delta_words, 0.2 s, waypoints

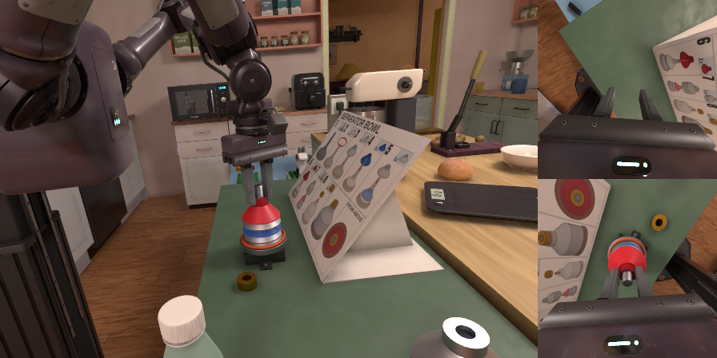R -34 215 544, -1 100 0, -83 0 -56, 26. L -56 176 812, 0 100 0, 89 0 -45, 40. Base. Camera 1179, -2 32 95, 100 7 0

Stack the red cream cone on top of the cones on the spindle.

R right 0 tipaway 0 open 30 L right 0 tipaway 0 B500500500
